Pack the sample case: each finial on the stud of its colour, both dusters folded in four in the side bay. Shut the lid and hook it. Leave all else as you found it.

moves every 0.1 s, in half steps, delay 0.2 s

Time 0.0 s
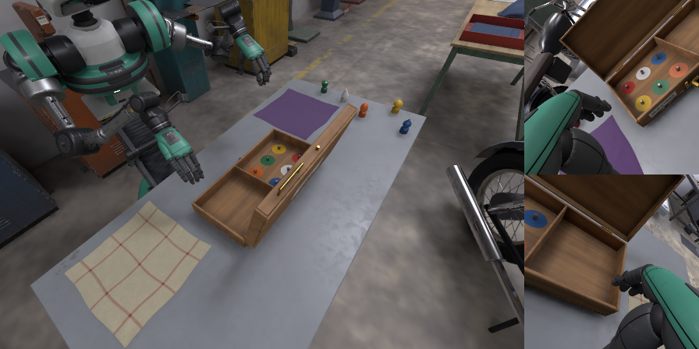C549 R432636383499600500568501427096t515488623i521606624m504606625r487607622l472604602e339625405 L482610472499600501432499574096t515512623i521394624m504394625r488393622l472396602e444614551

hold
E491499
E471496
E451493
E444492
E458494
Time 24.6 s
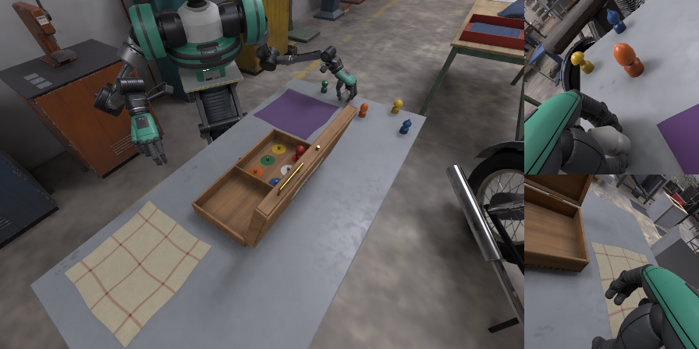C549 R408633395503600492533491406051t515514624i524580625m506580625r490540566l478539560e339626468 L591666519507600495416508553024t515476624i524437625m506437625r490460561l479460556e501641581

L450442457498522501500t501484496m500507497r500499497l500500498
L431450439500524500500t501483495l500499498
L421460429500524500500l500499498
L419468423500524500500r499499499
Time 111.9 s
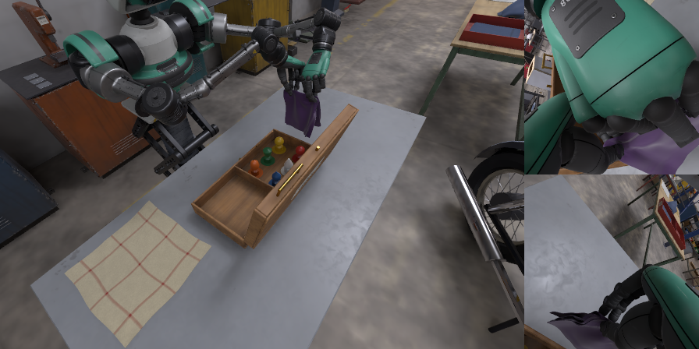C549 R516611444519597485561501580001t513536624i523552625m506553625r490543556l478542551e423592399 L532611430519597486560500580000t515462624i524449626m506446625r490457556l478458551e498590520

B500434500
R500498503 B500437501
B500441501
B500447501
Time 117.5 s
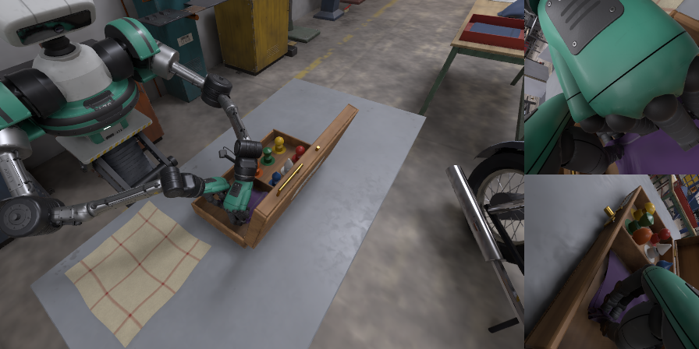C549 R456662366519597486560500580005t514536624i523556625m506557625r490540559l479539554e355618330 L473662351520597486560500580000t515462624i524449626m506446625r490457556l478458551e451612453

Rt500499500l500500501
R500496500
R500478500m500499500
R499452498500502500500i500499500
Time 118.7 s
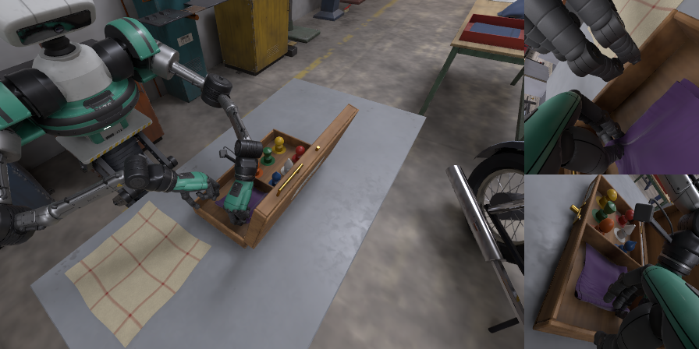C549 R445645355515598486582496558039t515520625i524574625m506575625r490540566l479539559e341614321 L473662351520597486560500580000t515462624i524449626m506446625r490457556l478458551e451612453

R427494433507538502500
R428494431507538502500
R427498432507538502500
R428500431507540502500
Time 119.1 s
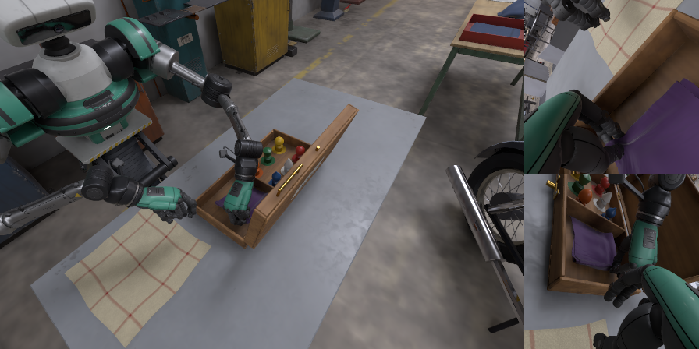C549 R429643340510599487594495533042t515519625i524575625m506576625r490540566l479539559e322609316 L473662351520597486560500580000t515462624i524449626m506446625r490457556l478458551e451612453

R428502431507540502500
R428500431507538502500
R427502433507538502500
R427502433507538502500
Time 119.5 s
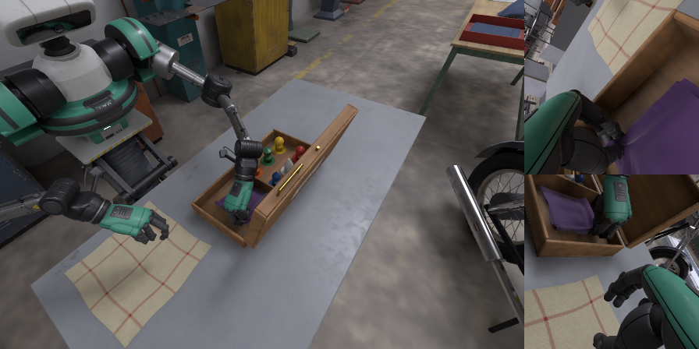C549 R414643326506599490600495504042t515519625i524575625m506576625r490540566l479539559e304602316 L473662351520597486560500580000t515462624i524449626m506446625r490457556l478458551e451612453

R427504433507538502500
R427504433507538502500
R428504434507538502500
R433502438506538501500
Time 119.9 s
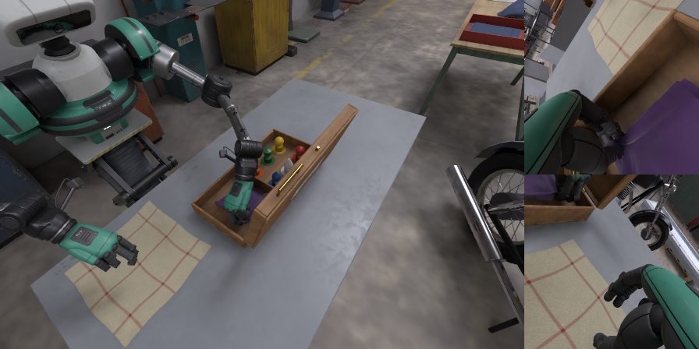C549 R399643312503600494597496477042t515519625i524575625m506576625r490540566l479539559e290588318 L473662351520597486560500580000t515462624i524449626m506446625r490457556l478458551e451612453

R441504444507538502500
R450504453507538502500
R467502470504526502500 Lt501486495i498506497m500505497r500500501l500501501
R488500487 Lt501497498i500496499m500497499r500501504l501502503
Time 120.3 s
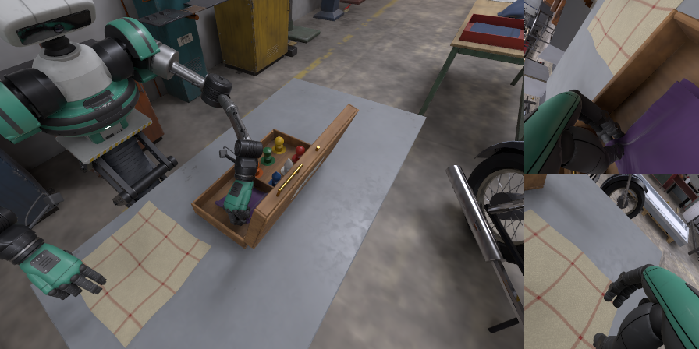C549 R385644300501600498587498451042t515519625i524575625m506576625r490540566l479539559e282575322 L473662351520597486560500580000t515462624i524449626m506446625r490457556l478458551e451612453

R499500498500502500500 Lt500507500i500488501m500491500r500502508l500501505
Lt500509500i500487500m500490500r500501506l501502507
Lt500510501i500491500
Lt500505500r500500502
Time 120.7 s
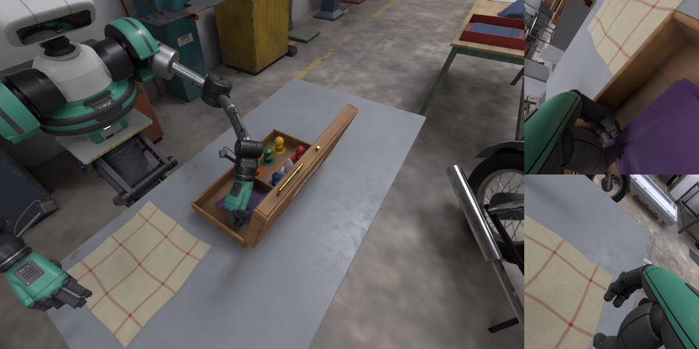C549 R381644296500600500581500441042t515519625i524575625m506576625r490540566l479539559e280573324 L473662351520597486560500580004t515462624i524444625m506442624r490459560l478460554e451612453

Lt500501500i501500500r500500502l500500502
L500496500i500501500m500501500
L500478500r500500502
L500452500498498501500r500501501
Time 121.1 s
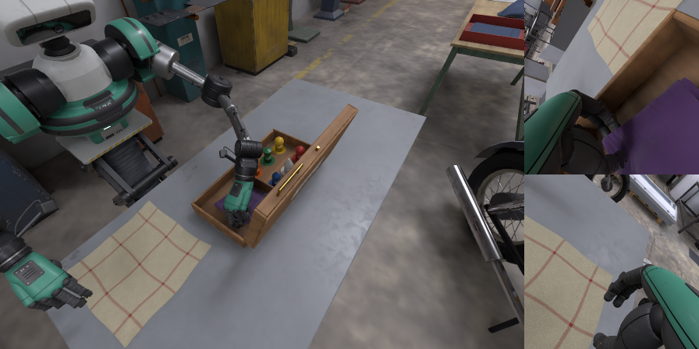C549 R381644296500600500581500441042t515519625i524575625m506576625r490540566l479539559e280573324 L473662351520597486560500580021t515471624i524435625m506435625r490459564l479461559e451612453

L497440500500486503500
L493444500499472506500t500502500i500497500m500497500
L479452498498464507500t500508500i500492500m500492500
L465458496498462507500t500511500i500489500m500489500
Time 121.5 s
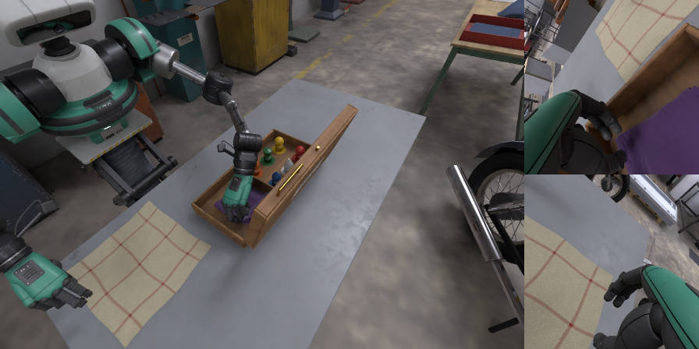C549 R381644296500600500581500441042t515519625i524575625m506576625r490540566l479539559e280573324 L473654351519597486557500582020t515471624i524436625m506436625r490460566l479461560e453609454

L451466494499460508500
L442474493499460508500
L441484494499460508500
L439490496500462507500
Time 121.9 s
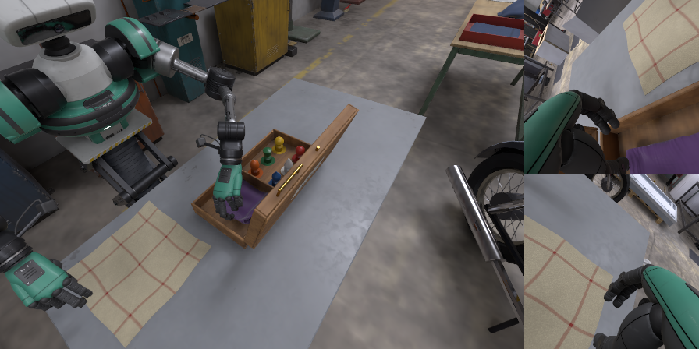C549 R381644296500600500581500441042t515519625i524575625m506576625r490540566l479539559e280573324 L466646350518598491532503595040t515480624i524426625m506426625r490460566l479461560e454608459

L438492494500462507500
L437492492498460507500
L438496494498460507500e491510482
L436498495499460508500e489510476
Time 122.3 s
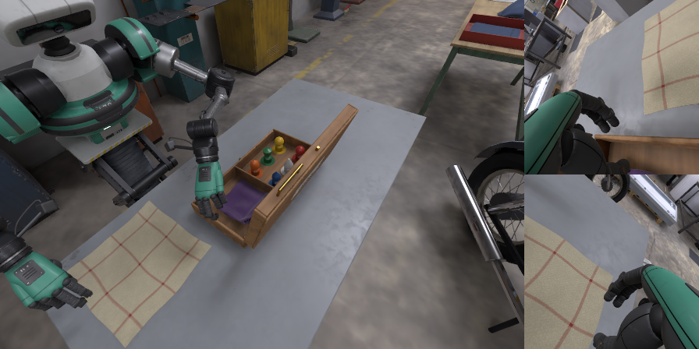C549 R381644296500600500581500441042t515519625i524575625m506576625r490540566l479539559e280573324 L454643349515599495505504600042t515482624i524425625m506425625r490460566l479461560e454610459

L439500496500462507500
L438502494500462507500
L438502494499460508500
L438502494499460508500
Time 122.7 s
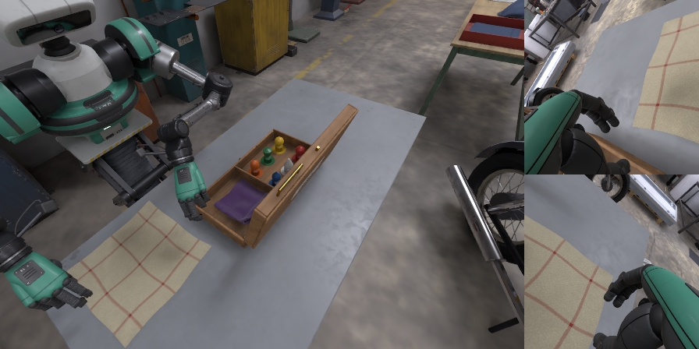C549 R381644296500600500581500441042t515519625i524575625m506576625r490540566l479539559e280573324 L441643348512599498476505597042t515482624i524425625m506424625r490460566l479461560e451613454

L439502496499462506500
L444504495499462506500
L449504496500460507500
L453504498500460507500
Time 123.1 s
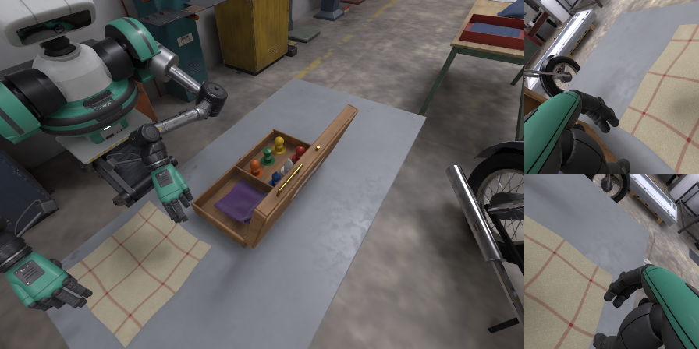C549 R381644296500600500581500441042t515519625i524575625m506576625r490540566l479539559e280573324 L428643347507600499449504586042t515482624i524425625m506424625r490460566l479461560e446617446

L458504497500462507500
L463502498499462506500e468504461
L476502498500474503500
L490500500
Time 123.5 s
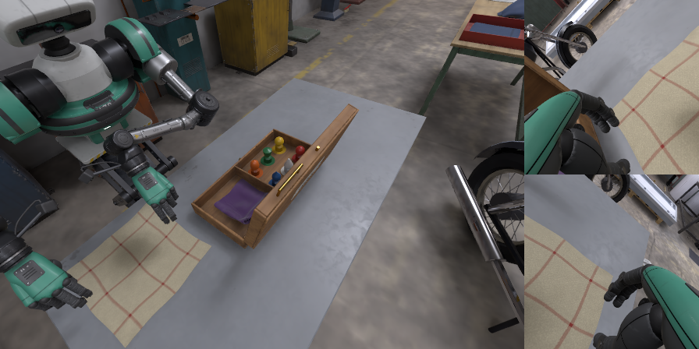C549 R381644296500600500581500441042t515519625i524575625m506576625r490540566l479539559e280573324 L418644346502600500427501568042t515482624i524425625m506424625r490460566l479461560e438620437

L498500501501498502500
hold
R500502500 L500502500
R498524497500498500500 L500526503500500500500
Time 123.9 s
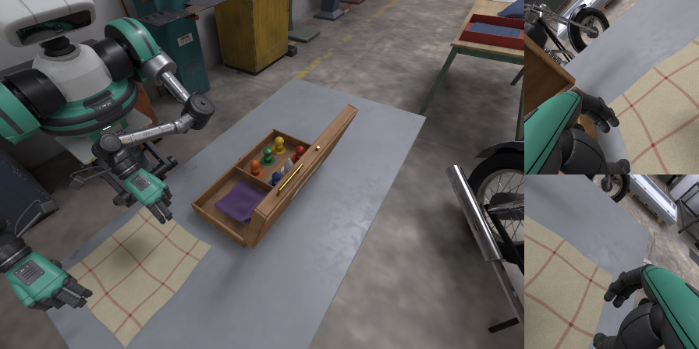C549 R381644296500600500581500441042t515519625i524575625m506576625r490540566l479539559e280573324 L415644346500600500419500559042t515482624i524425625m506424625r490460566l479461560e435620433

R495554496500496500500 L502556506500498500500
R494570495500496500500 L502572509500496500500
R494568495500496500500 L500570507500496500500
R495560496500496500500 L499564506500496500500
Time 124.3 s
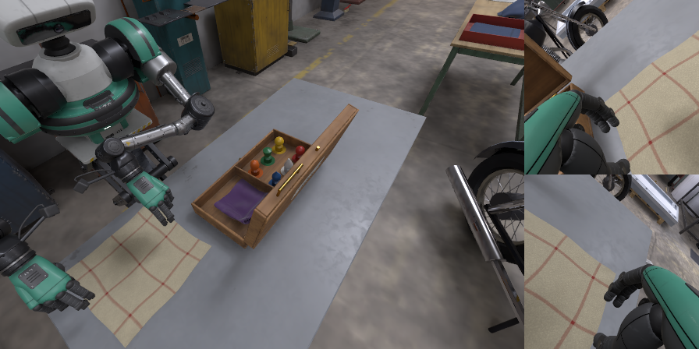C549 R380650295500600500581500442042t515519625i524575625m506576625r490540566l479539559e281574323 L415650347500600500419500559042t515482624i524425625m506424625r490460566l479461560e435622435

R497552500 L500556503500496500500
R498538501500498500500 L500538500
R498522501 L500522500
R500512500 L501512502
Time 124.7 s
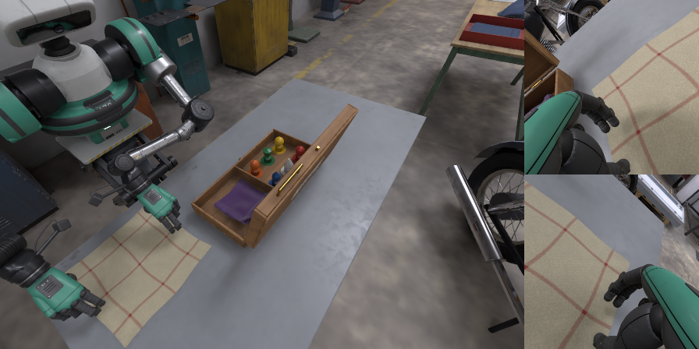C549 R380663294500600500583500444042t515519625i524575625m506576625r490540566l479539559e283580321 L415663348500600501417500556042t515482624i524425625m506424625r490460566l479461560e433627438

R500510500 L500512503
R498512501 L500512500
L500514500500500500500
hold
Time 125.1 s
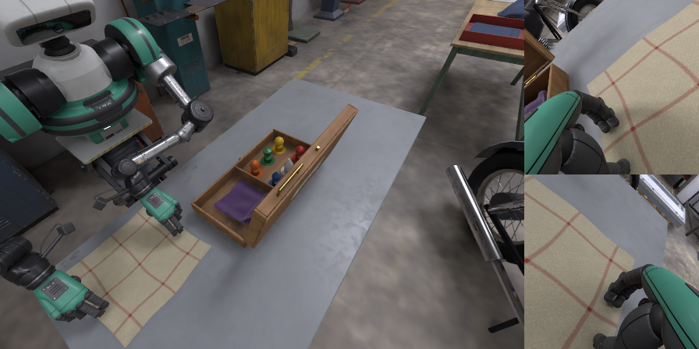C549 R380666294500600500583500444042t515518624i524575625m506575625r490540566l479539559e284581321 L415666348500600500417500556042t515482624i524424625m506424625r490460566l479461560e432628439

Rt501502500i500499500m500499500 Lt500499501i500501501m500501501
R499512498t501506500i500495500m500496500 Lt500496500i500504500m500504500
Li500505500
R499512498501500502500t501505500i500495500m500496500 L501512502t500495500i500506500m500505500
Rt501505500i500495500m500496501 L503512500503500500500i500505500m500504500
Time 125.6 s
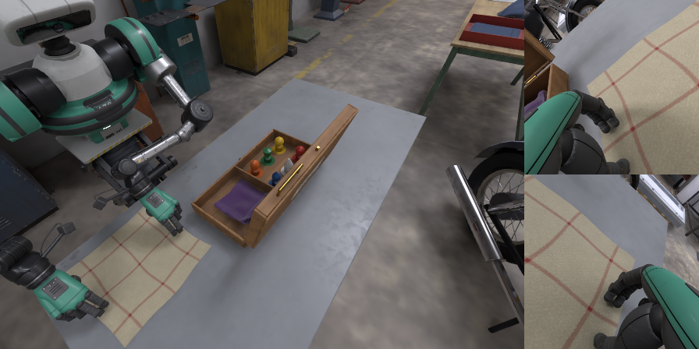C549 R380666294500600500583500444040t514519624i524574625m506574625r490540566l479539559e284582321 L415666348500600499417500556041t515481624i524425626m506426625r490460566l479461560e432628439

Ri500495500m500496501 Li500505500m500504500
Rt500505500i500495500m500496500 Lt500496500i500506500m500504500
R499510498t500505500i500495500m500496500 Lt500495500i500506500m500504501
Rt500505500i500495500m500496500 Li500506500m500504501
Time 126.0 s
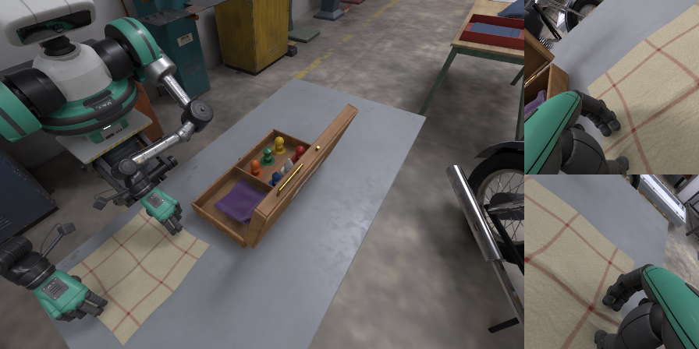C549 R380666294500600500583500445031t515523624i524568625m506568625r490540566l479539559e284582321 L415666348500600500417500556032t515479624i524431626m506431625r490460566l479461560e432628439

R499512498t500505500i500495500m500496501 Lt500495500i500506500m500505500
Rt500506500i500495500m500496501 Lt500495500i500506500m500505500
R499512498501500502500t500506500i500495500m500496500 Lt500495500i500506500m500505500
R499512498t500506500i500495500m500495500 Lt500494500i500506500m500505500
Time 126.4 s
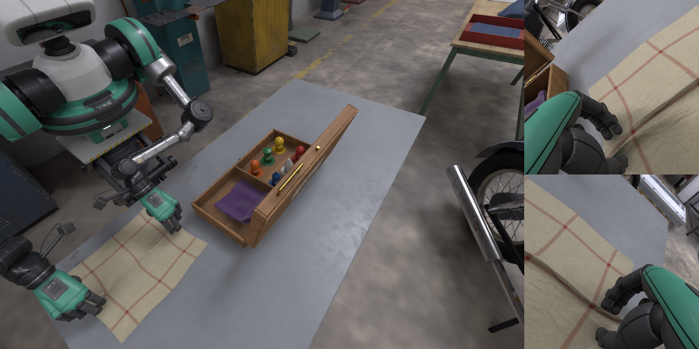C549 R380666294500600500583500445022t515526625i524562625m506563625r490540566l479539559e284582321 L415666348500600500417500556023t515475624i524438626m506437625r490460566l479461560e432628439

Rt500506500i500495500m500495500 L502512499501500502500t500494500i500506500m500505500
Rt500507499i500495500m500496500 Lt500494500i500506500m500505500
Rt500505499i500495500m500495500 Lt501493500i500506499m500505500
Rt500501499i500494499m500495500 Lt501492499i500506498m500505500
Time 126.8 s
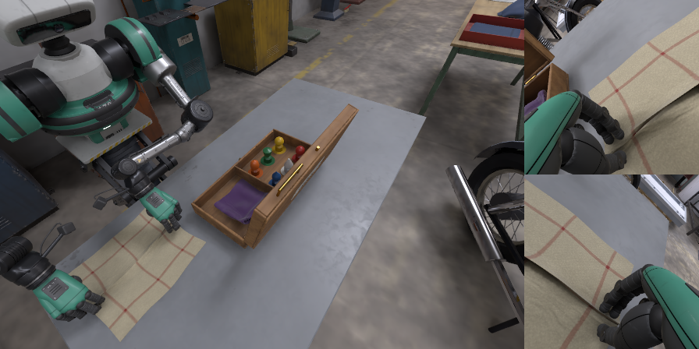C549 R379666294499600501583501445011t515531625i524556626m506557625r490540566l479539559e284582321 L415666348499600500417500556011t514470625i524446626m506443625r490460566l479461560e432628439

Ri500494499m500495500 Lt501497499m500505500
Rm500495500 L503514500503498500500m500505500
Rt500503500i499499500m500499500 L501512502t501493498i499500500m500501499
Rt501510498i498497499m499497499r500500499l500501499 Lt502486497i498502499m499502498r500500499l500500498
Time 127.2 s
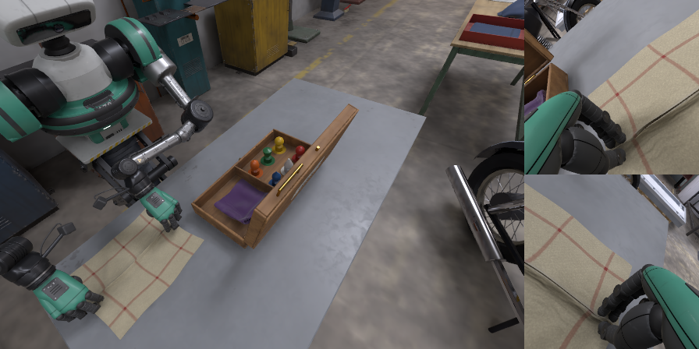C549 R380666294500600500583501445003t515533624i524550625m506552625r490540566l479539559e284582321 L415666348499600500417499556003t514468625i524451625m507449625r490460566l479461560e432628439

R497514502t502517495i497494497m499494496r500500497l501500497 Lt502480494i498505498m499504497r500500497l501500497
R497514500t502519494i498492497m499493496l501501497 L503512500t502479493i498507497m499506496
Ri498491496r500500497 Lr500500497l501499497
Rr500500497l501501498 Lr500500497
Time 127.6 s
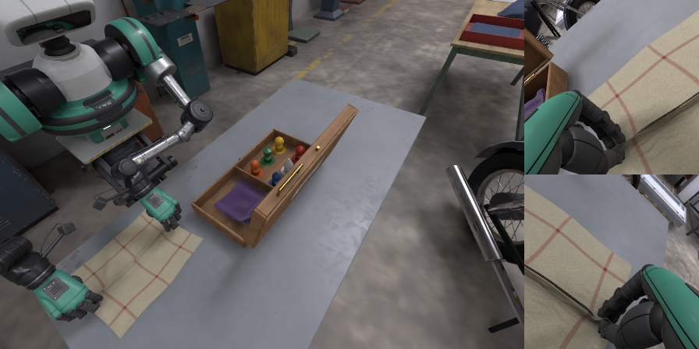C549 R380666294500600501583501445000t516535624i523549625m506550625r490540565l479539558e284582321 L415666348498600500417498555000t514466625i523451625m506451624r490460565l479461558e431628439

Rl500500498 Lm500506497r500500497l500500498
Rr500500497l500500498 Lr500500497l500500498
R499510498l500500498 L503510500r500500497l500500498
R499486498r500501497l500501498 L503486500l500499498
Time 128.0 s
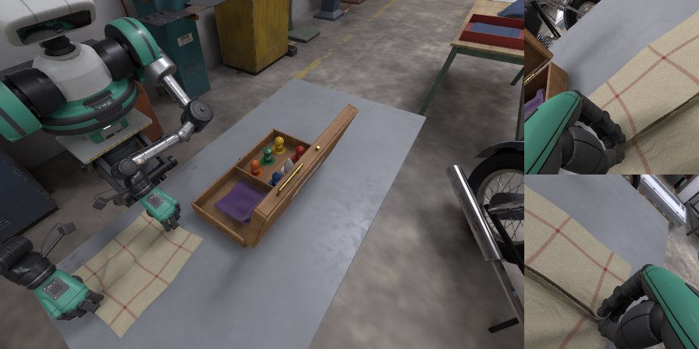C549 R380666294500600501583501445000t516536624i524549625m506550625r490540561l479540555e284582321 L415666348498600500417498555000t514466624i524451625m506451624r490460561l479460555e431628439

R499456498l500501498 L502454499r500499498l500499498
R500428497r500501498 L500428497
R500418500l500501499 L500418500l500499499
R500418500r499501499 L498418501r499499499l500499499e512470479
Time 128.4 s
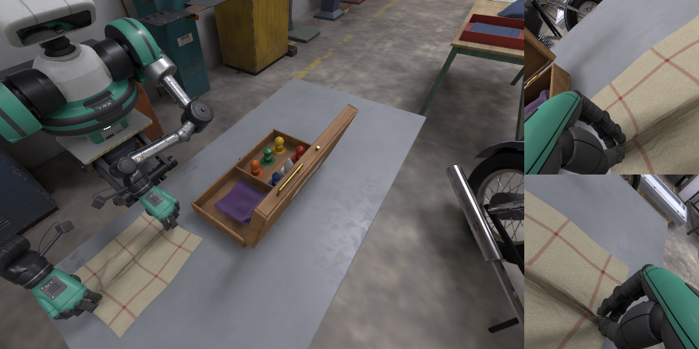C549 R380662294499600501583501445000t516537624i525550625m506550624r490541558l479541552e283580321 L415663348498600501417498555000t514465624i524451625m507450624r491460558l479460553e432628438

R502420499500502500500 L500420500499502498500e512466476
R503420498r500501499 L499422498r499499499e518456477
R502422499r500501499 L499422498r500498499e524442475
R503428498 L502426496502500499500e526434475
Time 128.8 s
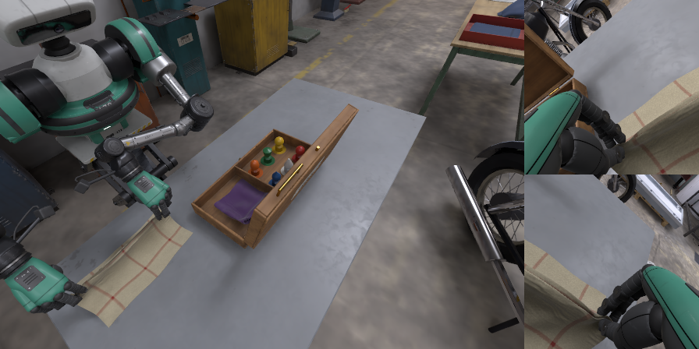C549 R380645294499600501583501444000t516537624i525550625m506550624r490542557l478542551e280572324 L415646348499600500417499556000t514465624i524451625m507450624r490459557l478458551e434622434

R508440497 L506438495e523440480
R519472488 L517470490e521454492
R530506480 L530504480e521464502
R540532473 L540530473e519472506
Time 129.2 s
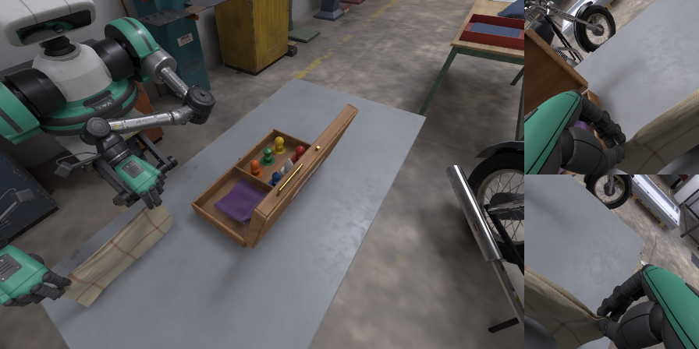C549 R380631294499600501583501444000t515537624i525550625m506550624r490543556l478542551e279569325 L415631347500600501417500556000t514465624i524451625m507450624r490457556l478458551e439610429

R543538470 L544538472e510486507
R541544472 L544544472e503502508
R540548473497500500500 L541548474
R540552473 L541552474
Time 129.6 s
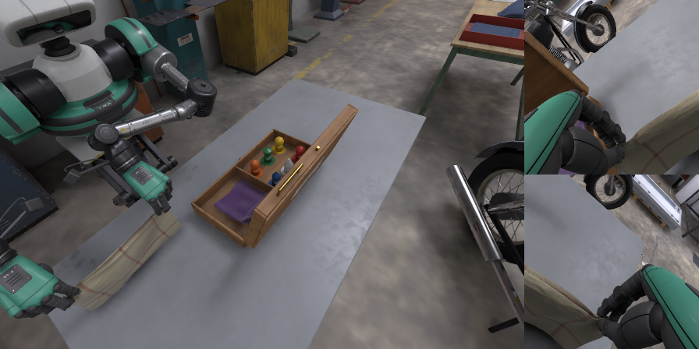C549 R388634289499600502583502444000t515537624i525550625m506550624r490543556l478542551e285581320 L423635342500600501417499556000t514465624i524451625m507450624r490457556l478458551e442604429

R540554473 L542554473
R540554473 L541554472
R539552476 L539554476
R536548475 L538552477
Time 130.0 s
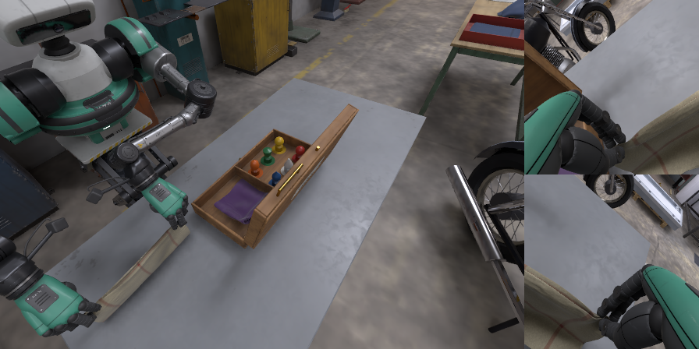C549 R396645283499600501583501444000t515537624i525550625m506550624r490543556l478542551e294594317 L431645336500600501417499556000t514465624i524451625m507450624r490457556l478458551e441606430

R533548478 L536550478
R533546478 L533548478
R532546479 L532548479
R532546479 L533548480e488504487
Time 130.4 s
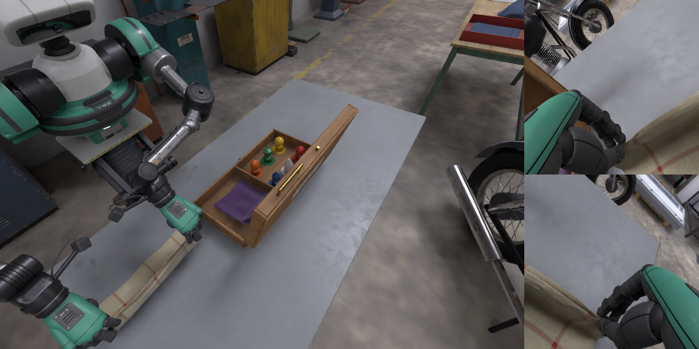C549 R404655278499600501583501444000t515537624i525550625m506550624r490543556l478542551e304604317 L439656331499600501417499556000t514465624i524451625m507450624r490457556l478458551e439609428

R530544480 L530546480e488498484
R522530486498500501500 L522532486e492496489
R508514494 Le496498495
L503506500
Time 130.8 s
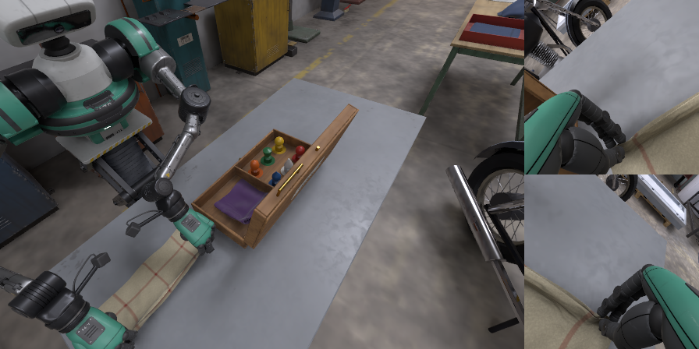C549 R411665274499600501583501444000t515537624i525550625m506550624r490543556l478542551e313611317 L446665326499600501417499556000t514465624i524451625m507450624r490457556l478458551e436609425

hold
R500502497
hold
R502504499
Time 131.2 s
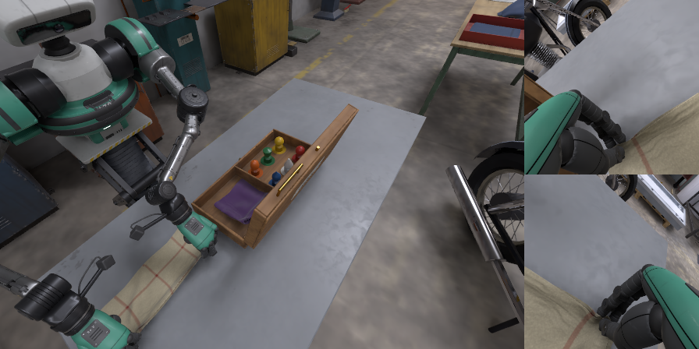C549 R412665273499600500583501444000t515537624i525550625m506550625r490543556l478542551e314612318 L447666326499600501417499556000t515465624i524451625m507450624r490457556l478458551e436609424

hold
hold
R502500499
hold
hold
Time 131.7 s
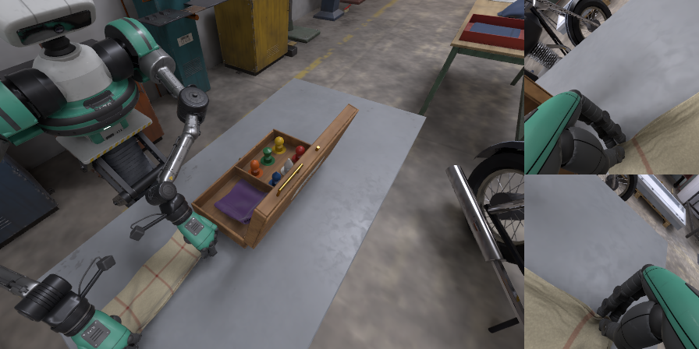C549 R412665273499600501583501444000t515537624i525550625m506550625r490543556l478542551e315612317 L447666326499600501417499556000t514466624i524451625m507450624r490457556l478458551e436609424

hold
R500500500
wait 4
Rt501513495i497493497m500495497r500500501 Lt502483495i498505498m499504498r500500501l500500501
Rt500504498i499502499m500504499r500499504l500499501 Lt501493498i499496500m499496500r500502504l500500503
Rt500495500i500513501m501512500r500498508l501498505 Lt501502500i500491500m499488501r500503508l501502506
Rt500492501i500513501m500513501r500499505l501498508 Lt500506500i500487501m499487501r500502505l501502506
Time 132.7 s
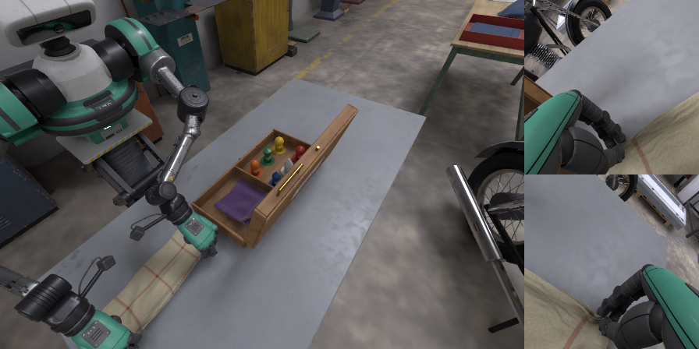C549 R413665273499600501583501444000t515537624i524550625m506550625r490543556l478542551e315612317 L447666326499600501417499556000t514465624i524451625m507450624r490457556l478458551e436609425

Rt500490502i500512500m500510501 Lt500508500i500486500m500489501
Rt500495501i500505499r500500502 Lt500508500i500492500m500495500r500500502l500501503
Rm500501500 Lt500507501i500498500
Rr500500502 Lr500500502
